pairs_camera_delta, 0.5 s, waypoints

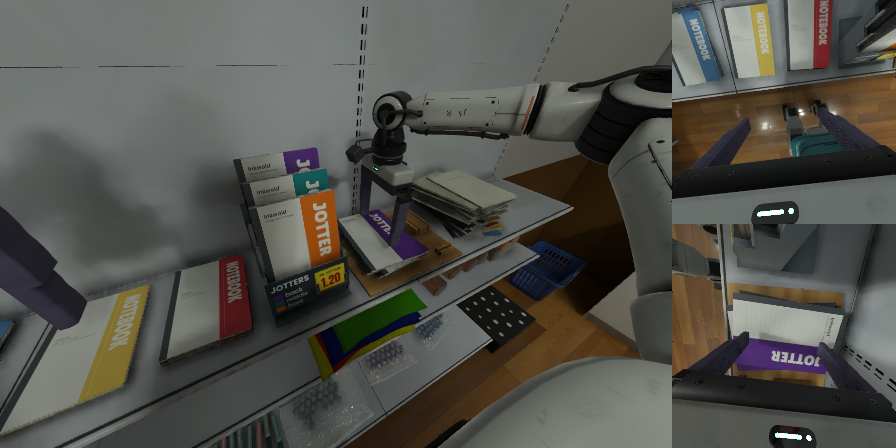R 105 0 566, 0 81 59, -39 -54 74, 128. L -270 83 145, 0 81 59, 88 -28 38, 128. Base. Head -28 36. Camera 416, 0 -81 -59

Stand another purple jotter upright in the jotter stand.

R: position x=+2 y=+12 z=+11 rotation rx=+0.0 ry=-0.1 rz=+0.1 | L: position x=+0 y=+0 z=+0 | base forward=+0 left=+0 turn_left=+0.0 | head pan=+0.1 tilt=+0.0
